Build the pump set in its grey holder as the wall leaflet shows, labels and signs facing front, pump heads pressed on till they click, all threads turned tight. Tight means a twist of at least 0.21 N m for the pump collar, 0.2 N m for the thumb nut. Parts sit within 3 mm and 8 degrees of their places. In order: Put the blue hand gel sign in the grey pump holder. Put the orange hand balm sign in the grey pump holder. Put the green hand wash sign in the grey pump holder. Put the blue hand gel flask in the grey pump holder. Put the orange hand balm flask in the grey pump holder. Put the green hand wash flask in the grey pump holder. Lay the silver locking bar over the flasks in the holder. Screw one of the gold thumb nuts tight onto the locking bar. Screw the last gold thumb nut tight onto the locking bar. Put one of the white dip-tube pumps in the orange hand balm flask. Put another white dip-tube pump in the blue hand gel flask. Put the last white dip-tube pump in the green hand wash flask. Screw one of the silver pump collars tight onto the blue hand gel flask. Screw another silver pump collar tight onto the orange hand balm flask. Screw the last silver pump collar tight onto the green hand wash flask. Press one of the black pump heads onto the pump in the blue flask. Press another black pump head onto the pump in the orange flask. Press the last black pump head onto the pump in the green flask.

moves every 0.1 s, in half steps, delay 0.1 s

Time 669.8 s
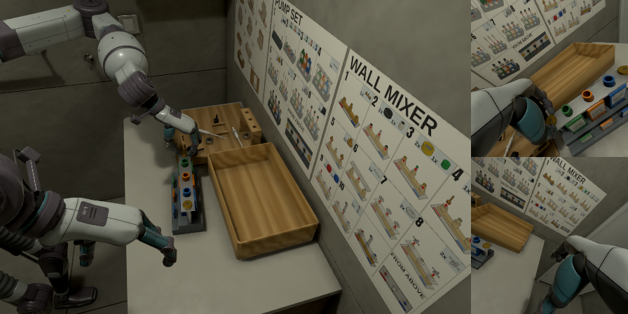C544 R452626315501600501599499512119t521486652i530630654m506630654e366636237 L458672434499600499402499482021t521462653i533419654m509421655e373598530

L503500497505384502500t500501500i500503500m500506499e587514405
L500502496505388502500i500504500m500506500e580498403
L501498497505456502500i500506500m500505500e539470452
L499498498504544500500m500499500
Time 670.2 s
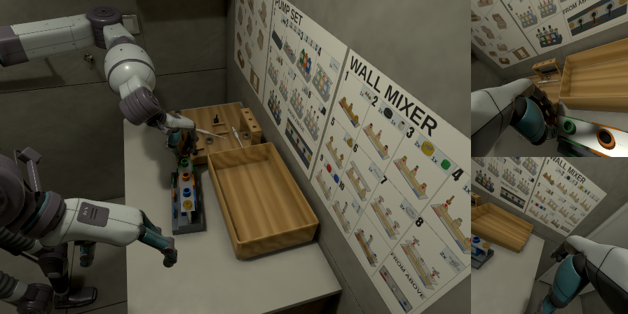C544 R452626315501600501599499512119t521486652i530630654m506630654e366636237 L458672433500600498449498414021t521463653i534420654m509423655e390598512

L496498501502600499500t500501500i500505500
L497498503499614498500t500499500i500501500m500503499
L497498503497614497500t501494499i499504498m500506498e415494584
L498498501495610498500t501490498i499506498m500508498
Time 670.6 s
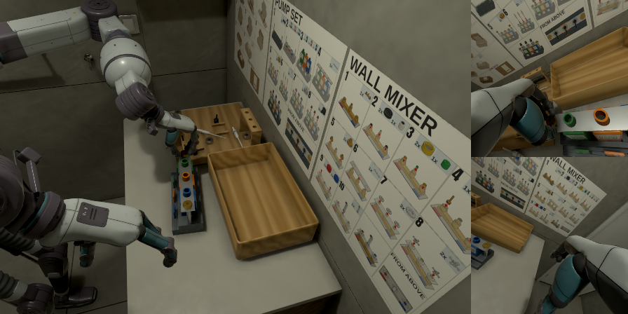C544 R452626315501600501599499512119t521486652i530630654m506630654e366636237 L458672434499600501411500454021t521464653i534422656m509423655e381596523

L499498498495598498500t501489497i499508497e431492558
L499496498495586498500
L499496498496578500500m500505498
L499498498496542500500t500496499i499503499m500503499
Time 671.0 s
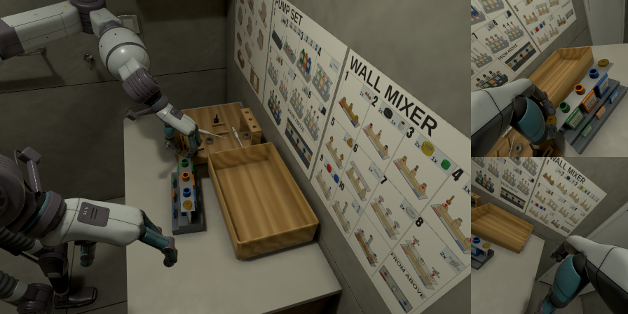C544 R452626315501600501599499512119t521486652i530630654m506630654e366636237 L458672434500600502405499530016t522461653i534422655m509426655e366594535

L499498496496482500500t500501500i499500500m500501500
L497498497498438501500i500499500m500499500
L496500495501416502500t500501500i500499500
L499500496501402502500t501501500i500499500m500500499
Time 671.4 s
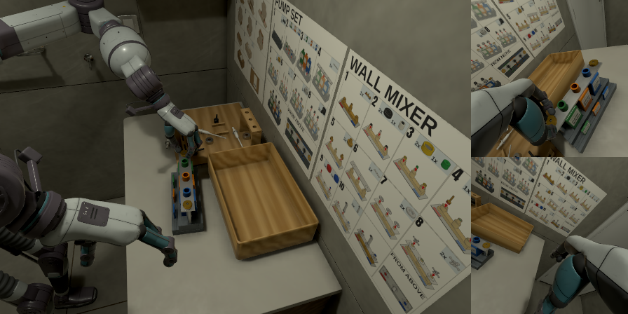C544 R452626315501600501599499512119t521486652i530630654m506630654e366636237 L458672434499600501401499516020t521462653i534420655m509424656e369596533

L499502498503392501500i500499500m500501499e573512436
L501502497503386501500t500504500i500496500m500499498
L501500497504384500500t500498501i500501500m500502499e588514408
L500500496505382502500t500497501m500501500e586510403
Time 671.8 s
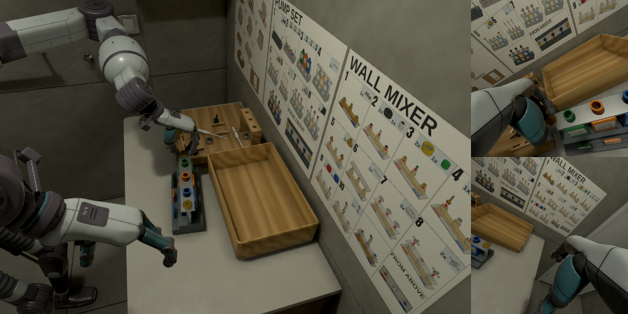C544 R452626315501600501599499512119t521486652i530630654m506630654e366636237 L458672434499600498417498444024t522464653i534418655m509422654e384599520

L501498497507424501500i500501499m500499500e560480429
L501498497504510500500t500499500i499502500m500501500
L499498503502582499500t500495498i499503499m500504498
L496498506499610498500t501491497i499506499m500507498
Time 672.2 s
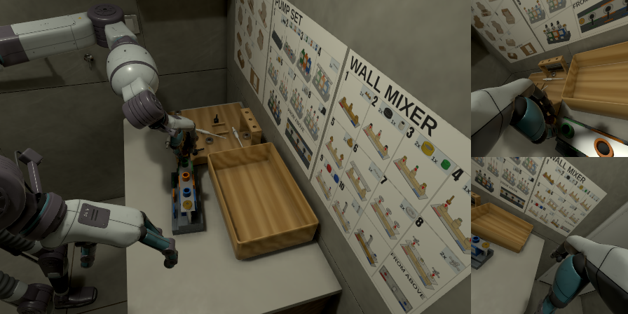C544 R453626314501600501599499512119t521486652i530630654m506630654e366636237 L458672433499600499434499425021t522462654i534420655m509421655e386596517

L498496505499614496500t500489497e418490585
L501498502497610497500i499506498
L502496499497604497500e425490565
L500496500495590498500
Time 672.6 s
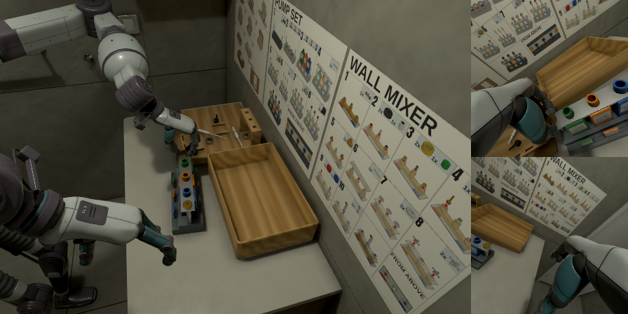C544 R452626315501600501599499512119t521486652i530630654m506630654e366636237 L458672434499600502400499494017t523460653i533421654m508424654e371595532

L500496500495580498500e457488532
L500500500496562500500t499493498i500504499m500503499
L500500500496508501500t499499500i500501500m500501500e493512505
L500502500498454501500t499501500i500499500m500499500
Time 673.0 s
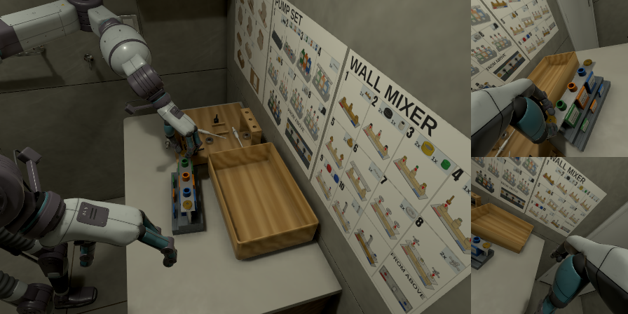C544 R452626315501600501599499512119t521486652i530630654m506630654e366636237 L458672434500600502409499542016t525459653i534422654m508424654e366594536

L499502498500430500500t499502500
L499502498500440500500i500498500m500499500
L500502500500454500500t500502500i500498500m500499500
L501502502502462499500t500503500i500496500m500498499e526498479
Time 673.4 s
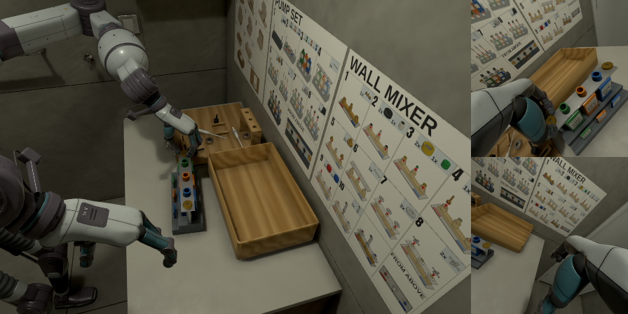C544 R452626314501600501599499512119t521486652i530630654m506630654e366636237 L458672434500600500400500503021t523462653i534420654m508421655e370597532

L500502500503464501500t500503500i500498500m500498499
L499500498503464501500i499500500
L501500497503464501500t499502500i500501500m500498500
L502500499503448501500
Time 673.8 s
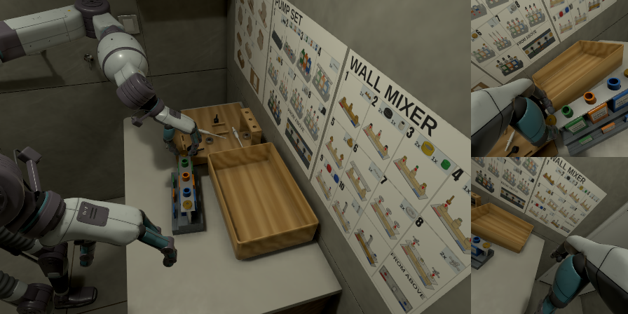C544 R452626315501600501599499512119t521486652i530630654m506630654e366636237 L458672434499600500403499478026t523465653i533418654m508419654e375597528

L502500499503418501500e563506438
L501502497503394501500t499497500i500501500m501503500
L503500497505384502500t499496500i500503500m501504500e582506404
L503500497505432502500t499496500e552478436
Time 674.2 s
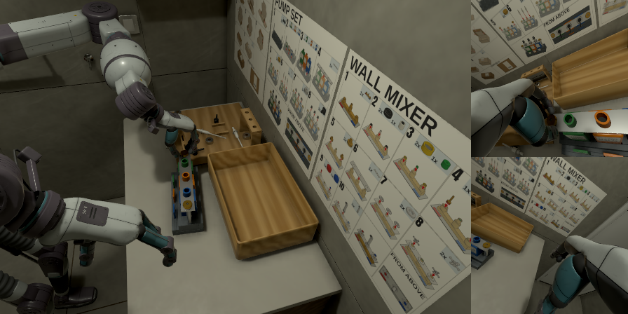C544 R452626315501600501599499512119t521486652i530630654m506630654e366636237 L458672434500600498432498427025t522464653i533419654m509419654e388600515

L501496497504520500500t500496500i500498500m500504500
L497498503502586499500t500496500m499500500
L494498507499612498500t500497499i500501500m500502499
L498498505497614497500t500494498i500505500m500503499e416492586
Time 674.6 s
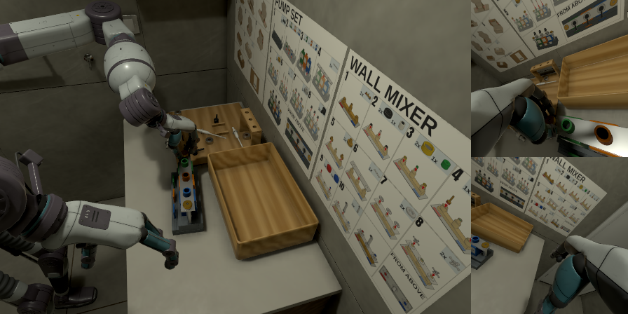C544 R452626314501600501599499512119t521486652i530630654m506630654e366636237 L458672433499600501420499441021t522461654i533418654m509421655e382596521

L501498502497610497500t500490497i499507499m500505498
L504498499495602498500e427490564
L502498499495590498500i499507498m500504498
L502496499495580498500t499491497m500503499
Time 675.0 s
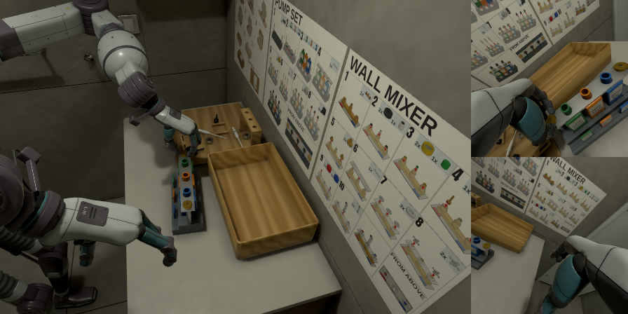C544 R452626315501600501599499512119t521486652i530630654m506630654e366636237 L458672434499600502401499512017t523459653i533420654m508424653e368593534

L502496499495558498500t499494498i500504499m500502499
L500496496496502500500t499499500i500501500m501500500
L499498496498450501500t499501500i499500500m500499500
L499502496500420500500i500499500m500499500
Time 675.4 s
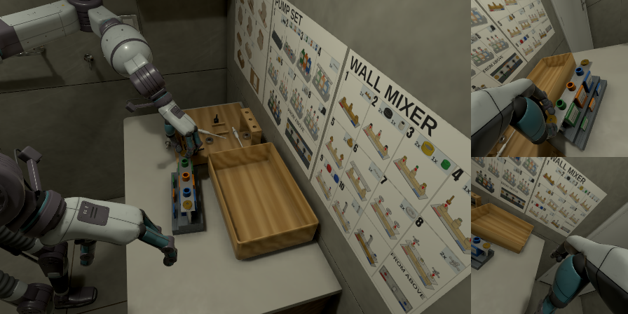C544 R452626315501600501599499512119t521486652i530630654m506630654e366636237 L458672434499600500406499533018t523460653i534420655m508423653e366594535

L499504498503406501500t501501500i500498500m500499500
L501504497503396501500t501501500i500498500m500499500e570510439
L501502497504390500500t501503500i500497500m500498500
L501500497504384500500t499500500i500502500m501499500e587512411
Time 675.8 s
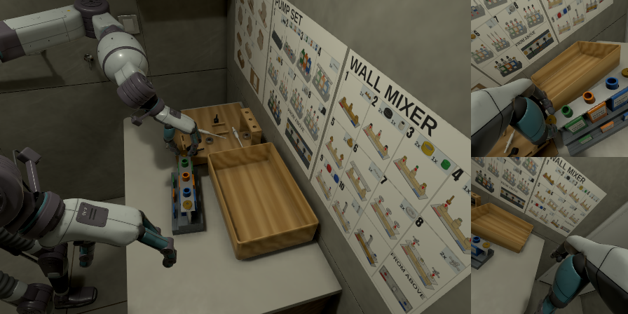C544 R452626315501600501599499512119t521486652i530630654m506630654e366636237 L458672434499600498405499467022t523461653i533418655m508421654e378597525

L501502497505382502500t498502500i500505500e587516405
L503500497505392502500i500505500m501499501e577492407
L502500499507434501500i500502500
L501498502507474501500t500497500m500501500
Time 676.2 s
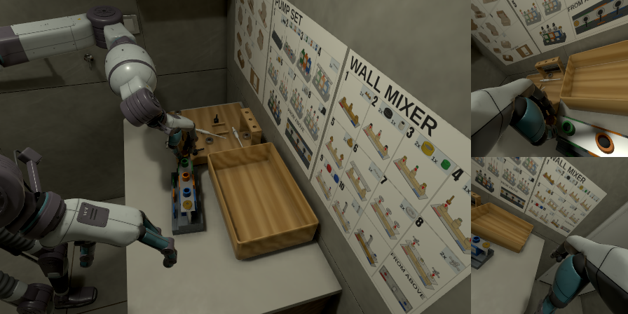C544 R452626315501600501599499512119t521486652i530630654m506630654e366636237 L458672433500600497448498414023t521463653i534421655m509420654e390599512

Lt501492499i499503499m499504499
L497496503t501489497i499505498m499505497
L498498501500510500500t500494499i500503499m500502499e496488506
L501500502500550500500t500493498i500504499m500501499e473478535
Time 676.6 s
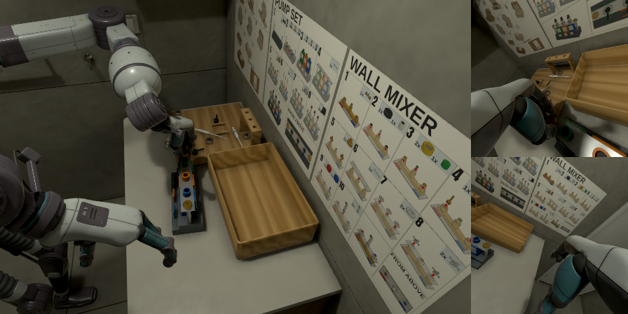C544 R452626315501600501599499512119t521486652i530630654m506630654e366636237 L458672433500600500458500409018t522460653i533421654m509423653e392597509

L501498504499590498500m500501500
L500498504497612499500e427478586
L498500505497614499500t499493498m500503499
L500498504497612497500t498492498e415490584
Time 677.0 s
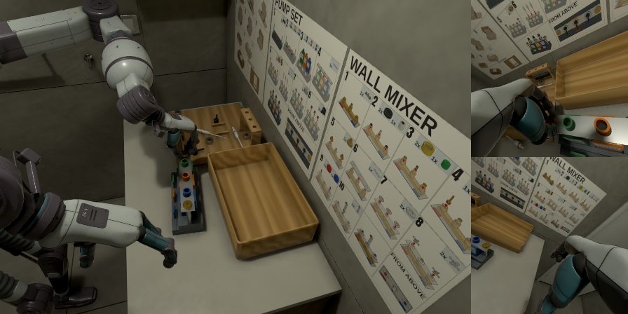C544 R452626315501600501599499512119t521486652i530630654m506630654e366636237 L458672433498600501413499451017t524460652i534422654m509422653e380593523

L501500504495606498500i499504499
L503500501495594498500t497492498i499505499m500503500e436490556
L503502503495582498500e456478535
L503502503495574498500t496495499i500503499m500502500
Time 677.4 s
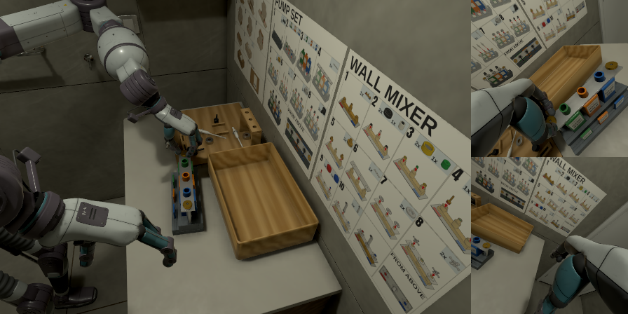C544 R452626315501600501599499512119t521486652i530630654m506630654e366636237 L458671433499600502402499520015t524458652i533424654m508423653e368589533

L503502503496528500500t498498500i500501500m500501500e481512516
L501506504496470501500t500501500i500498500m500499499e498546505
L501508502498430501500t501502500i500497501
L503508501500410500500t501502500i500497500m500498499
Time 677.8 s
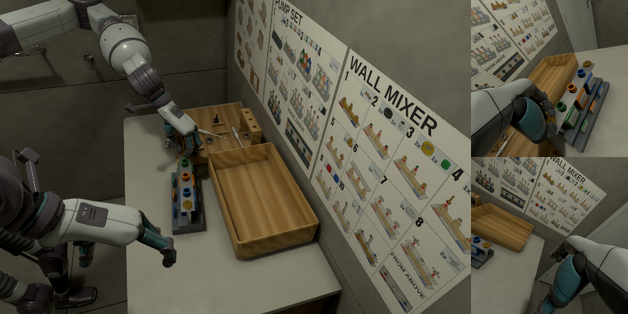C544 R452626315501600501599499512119t521486652i530630654m506630654e366636237 L458671434499600501404499526014t523458652i533424654m508423653e368594534

L501508497503398501500t501503500i500498500m500498500e564516446
L501506497503390501500t501503500i500497500m500497500e579510429
L503502497504386500500t498503501m501497502
L504502499505384502500m501501502e586518407
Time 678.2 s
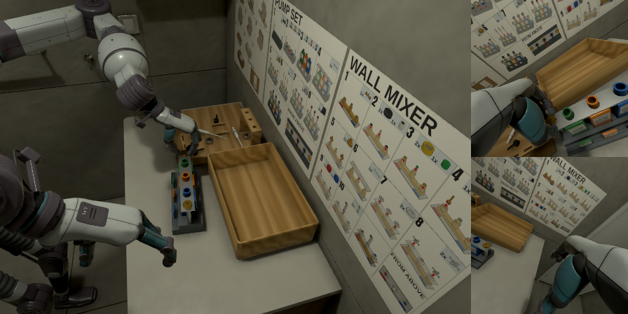C544 R452626315501600501599499512119t521486652i530630654m506630654e366636237 L458672434499600498406499465021t524462652i534421654m508421653e377596526

L501500497505386502500t498502501e581500401
L501498497504448500500m500504500e543474446
L499500498504536500500m500505500
L497500503502596499500t500496499m500502499
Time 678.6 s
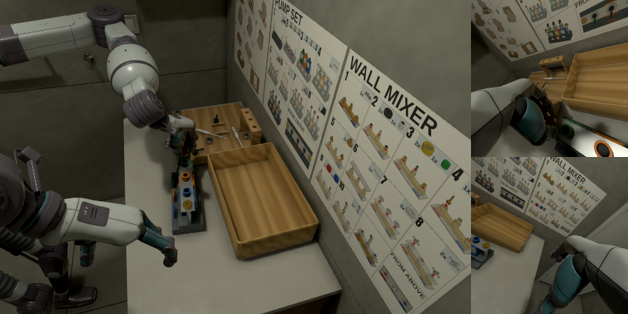C544 R453626314501600501599499512119t521486652i530630654m506630654e366637237 L459672433500600499444499417024t522465653i534419654m509421655e389595514

L495496504499614498500t500492498i500503499m500503498
L497498503497612497500t501488497i499505499m499505498e417494583
L501498502497608497500t500489497m499505498
L504496499497600497500e430492561
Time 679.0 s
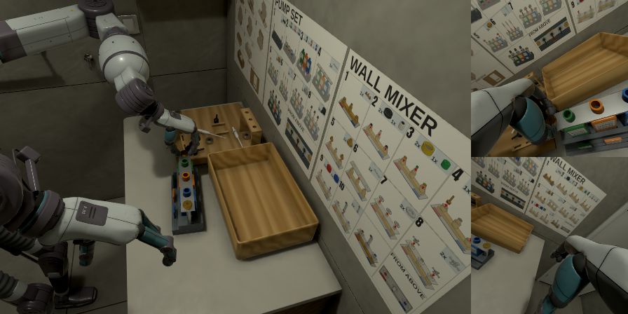C544 R452626315501600501599499512119t521486652i530630654m506630654e366636237 L458672434499600502402499480018t523460652i533420654m509424654e374594529

L502498499495588498500i500505499
L503498501494578500500t497491498m501503499e462488528
L502498499496548500500t498495499i500502500m501502500e477502518
L501500497497490499500t500501500i499500500m500499500
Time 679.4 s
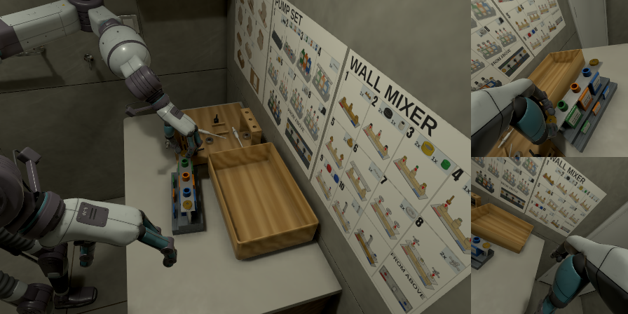C544 R452626315501600501599499512119t521486652i530630654m506630654e366636237 L458672434499600502408499539015t524459652i534421654m508425653e366592535

L499506498498442501500t501502500i499498500
L501506497498416501500t501503500i500497500m499498500
L501506497500404500500e554514457
L501504497503394501500t501502500i500498500m500498500
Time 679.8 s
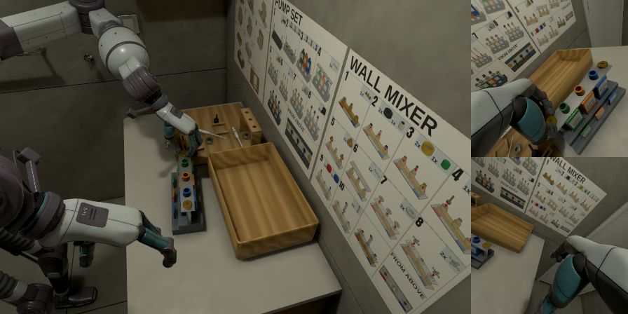C544 R452626314501600501599499512119t521486652i530630654m506630654e366636237 L458672434499600500400499509019t523461652i533420654m508423654e369595533

L501502497504388500500t501502500e584508421
L503500497505384502500t498502501i500502501m501501501
L503498497505382502500t498502501i501503501m501503501e584512404
L501498497505416502500t498502501i501504500e562484423
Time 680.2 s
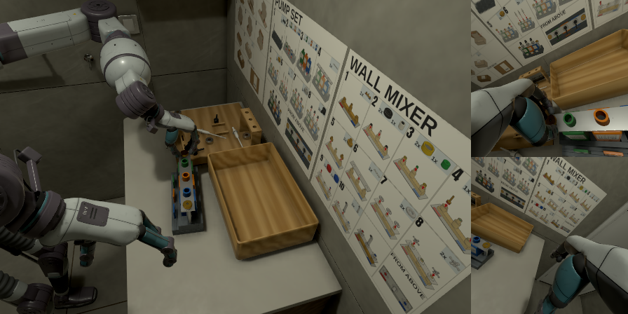C544 R452626315501600501599499512119t521486652i530630654m506630654e366636237 L458672434499600498429498430023t523464653i533419655m508422654e387599515

L499500498506500500500t499501500i500506500m501500500e510464487
L498500501504576499500i500507500e459480549
L495498504499610498500i500506500
L495496504497614497500t500496499i500502499m500503499e417496587
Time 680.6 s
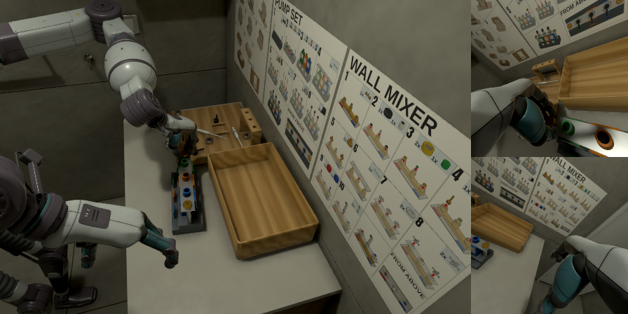C544 R452626314501600501599499512119t521486652i530630654m506630654e366636237 L458672433499600501422499438022t522465653i534424656m509422655e383595520

L499498503497610497500t500491498i499504497m499505498
L499498498497604497500t501488498i498507497m499507498e426492567
L500498500495592498500t501489498
L500496500495580498500
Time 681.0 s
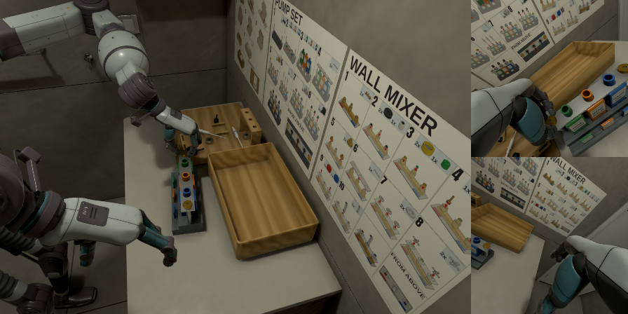C544 R452626315501600501599499512119t521486652i530630654m506630654e366636237 L458672434499600503400499509017t523462653i534424655m508425654e369593533

L500498500496570500500t498491497m501503498e470490523
L501496497496546500500t496495498i499507498m501501499
Lt496494498
Lt496493498i499507498
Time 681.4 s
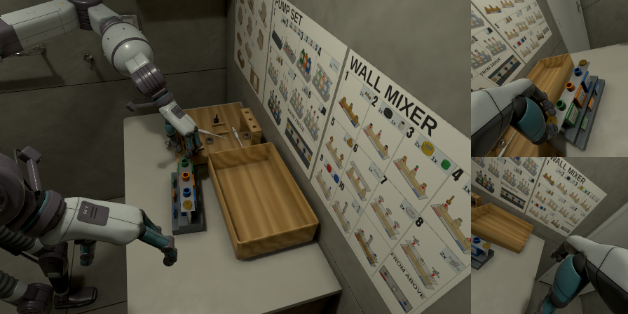C544 R452626315501600501599499512119t521486652i530630654m506630654e366636237 L458672434500600502412499547016t524461653i534423655m509426653e366591535

Lt497491497m500502499
Lt499493498i499504499
Lt500498500i500501500m500501500
Lt501502501i500499500m500501500
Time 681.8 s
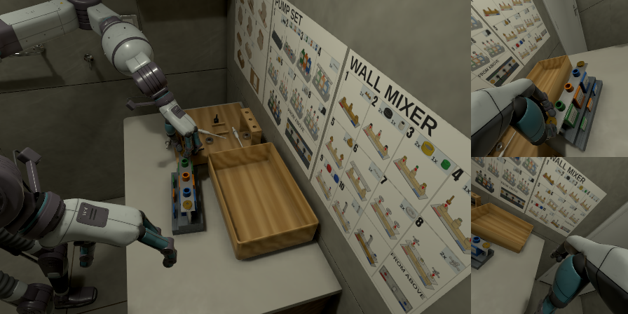C544 R452626315501600501599499512119t521486652i530630654m506630654e366636237 L458671434500600501412500548014t522460652i534426655m509425654e365591536

Li500499500m500499500
Lt500502500i500499500
Lt500502500i500498500m500498500
Lt500504500i500496500m500496500
Lt500505500i500495500m500494500
Lt500503500
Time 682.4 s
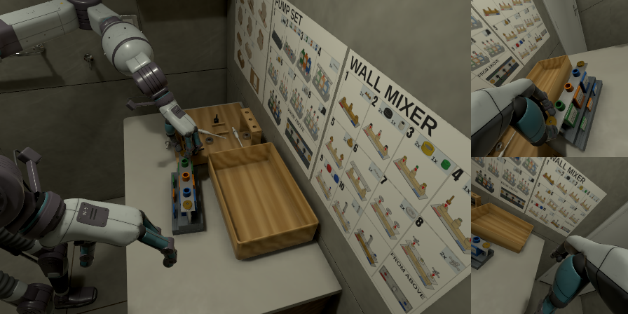C544 R452626315501600501599499512119t521486652i530630654m506630654e366636237 L458672434500600501412499548024t522465653i534421655m509421654e365591536

Li500496500m500497500
L500500500500496500500t499500500
L500502500500468500500m500499501e504540499
L497504499501438502500e510568494
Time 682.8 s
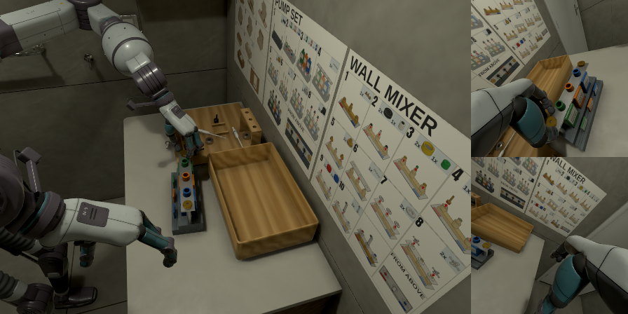C544 R452626315501600501599499512119t521486652i530630654m506630654e366636237 L458671434500600500409500541029t522467653i534417655m509418654e365594536

L496508500503416501500
L499500498502406499500
L500500496504400500500e567514443
L500502496504396500500
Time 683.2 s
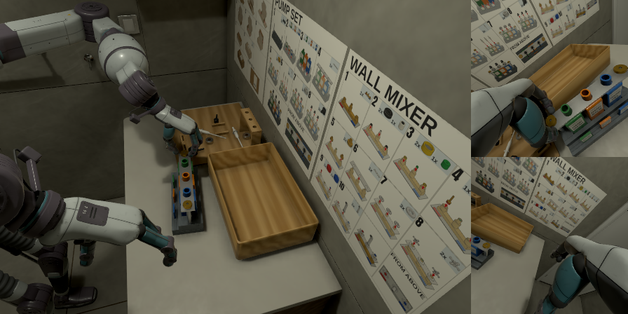C544 R452626315501600501599499512119t521486652i530630654m506630654e366636237 L458672434499600499402499478030t521467653i534417655m509417655e373603530

L502500495504418500500t500499500i500502500m500502500e566508434
L501502497504456500500t500496500i500506500m500505500
Lm500505500
Lt500496501i500506500m500506500
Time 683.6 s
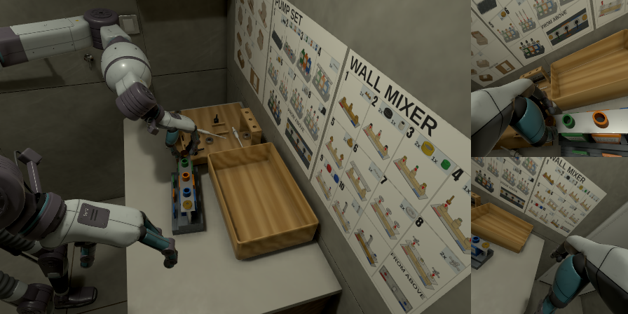C544 R452626314501600501599499512119t521486652i530630654m506630654e366636237 L458672433500600499418499443023t522464653i534421655m509421655e382604521

Lt500497501i500506500m500501500
L499500498t500496500i499501499
Lt501489497i498507498m500506498
Lt502479493i497512496m499512495
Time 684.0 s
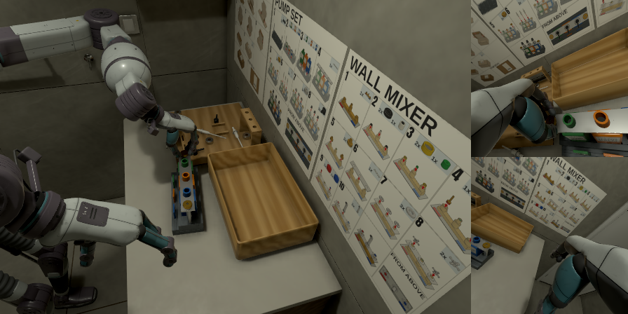C544 R452626315501600501599499512119t521486652i530630654m506630654e366636237 L458672433500600500417500444019t522461654i534422655m509422655e382604521

Lt502479493i498513496m499513495
Lt502478493i498514496m499513495
Lm500513495
Lt502477492i498514495
Lt502474491i497515495m500514494
L498500501500502500500t503472489i497516494m499515493
L498500501500512500500t503471489m499516493
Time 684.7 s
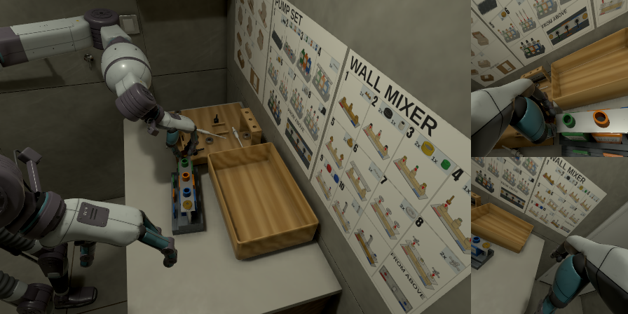C544 R452626315501600501599499512119t521486652i530630654m506630654e366636237 L458672433500600500417500444016t522460653i534425655m509424655e382604521

L498500501500522500500t503469488i497517494m499517493
L498500501500528500500
L500500500500530500500
L500500500498530501500t500470488e477492524
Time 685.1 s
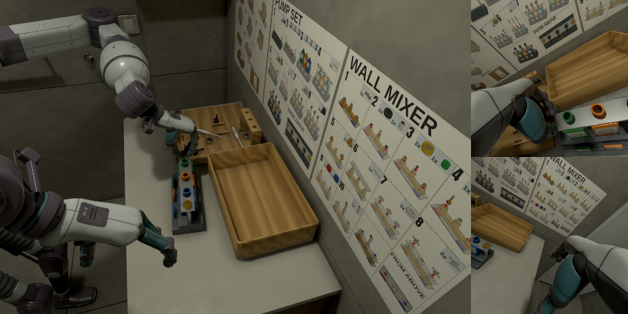C544 R452626315501600501599499512119t521486652i530630654m506630654e366636237 L458672433499600501409500459014t525460653i535425655m508425655e378603525

L500500500497530499500
L500500500497530499500
L500498500499528498500
L501498497499522498500t496470488i496518493m500514493
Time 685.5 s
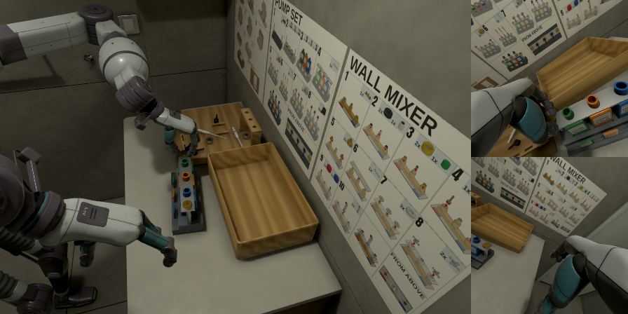C544 R452626315501600501599499512119t521486652i530630654m506630654e366636237 L458672434499600501403500476014t526460653i535424655m508426655e375603528

L501500497500516500500
L501500497498512501500
L501498497498512501500
L500498496499512498500t494470488m500512494
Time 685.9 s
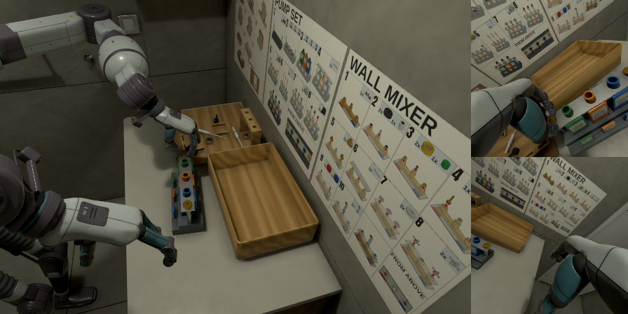C544 R452626315501600501599499512119t521486652i530630654m506630654e366636237 L458672434499600500401499488014t527459653i535423655m508427654e372603531

L500498496499510498500e495492504
L500500496500510500500
L500498496500512500500
L500498496500512500500
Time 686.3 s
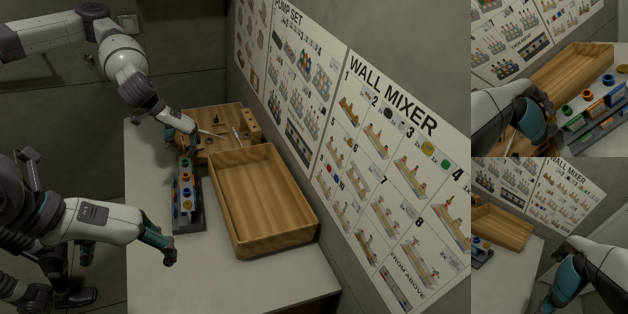C544 R452626315501600501599499512119t521486652i530630654m506630654e366636237 L458672434499600501400499494014t525459653i535423655m508427654e371602532

L500500496499512498500
L500500496499512498500t495471488
L499500498500498500500
hold
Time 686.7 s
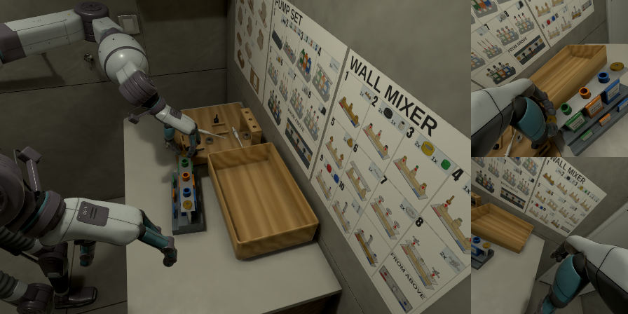C544 R452626315501600501599499512119t521486652i530630654m506630654e366636237 L458672434500600500400500499014t524459653i535423655m508427654e370602532

L501500497
hold
hold
L500500500500500500500
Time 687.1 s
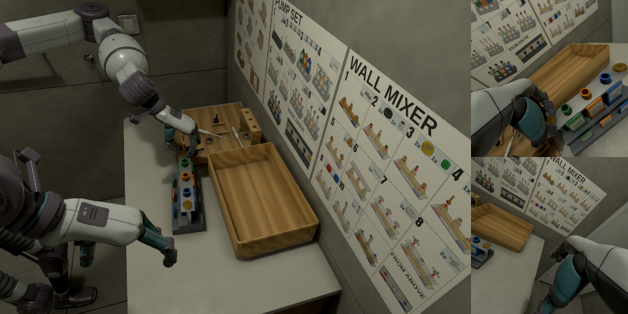C544 R452626315501600501599499512119t521486652i530630654m506630654e366636237 L458672434499600500400499497014t523459653i535423655m508427654e370602532

hold
hold
hold
L500500500500500500500t496472489i496520493
hold
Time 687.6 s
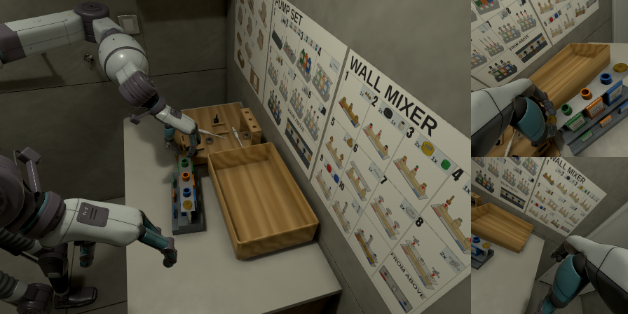C544 R452626315501600501599499512119t521486652i530630654m506630654e366636237 L458672434499600500400499496013t522459652i535423655m508427654e370602532

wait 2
Lt497476491i496518494m500510495
Lt499490497i498507498m500504498
Lt501500500i500500499m500499500
Lt501501500i500499500
Lt500501500
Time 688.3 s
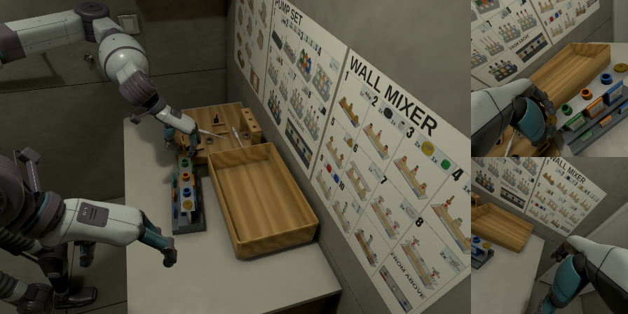C544 R452626315501600501599499512119t521486652i530630654m506630654e366636237 L458672434499600500400499496017t522461653i535420655m507425655e370602532

Lm500499500
Lt499502500i500499500m500498500
Lt499506500i500495499m500492500
Lt500509500i499493499m501490500
Lt500506500i499496499m502491499
Lt500502501i499499500m501497500
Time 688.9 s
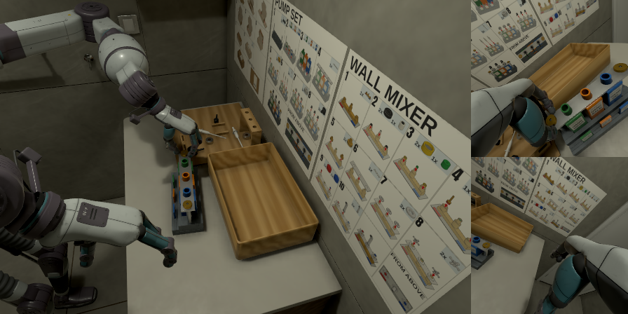C544 R452626315501600501599499512119t521486652i530630654m506630654e366636237 L458672434499600500400499496031t521468653i535415655m508417655e370602532

Li499501500
Lt500499500i499501500m500502500
hold
Li500501500
hold
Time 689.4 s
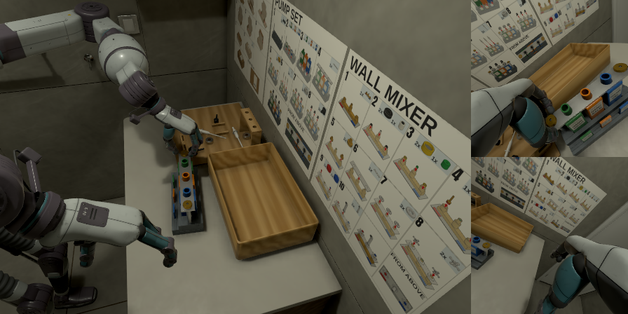C544 R452626315501600501599499512119t521486652i530630654m506630654e366636237 L458672434499600500400499496031t521468653i534416655m509416654e370602532

hold
L500488500500502500500
L499474498
L501456497
L499450498
L500456500
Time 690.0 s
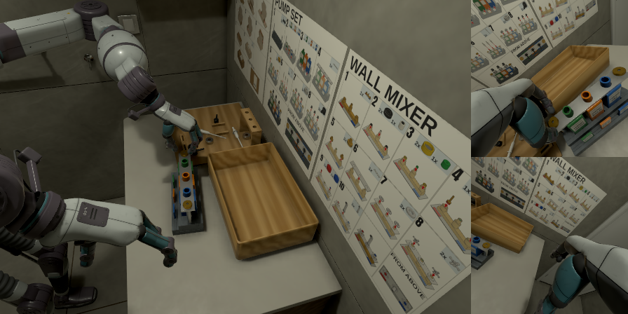C544 R452626315501600501599499512119t521486652i530630654m506630654e366636237 L458666434499600500400499497031t521468653i534416655m509416654e370599533

L500470500e500480500
L500484500
hold
hold
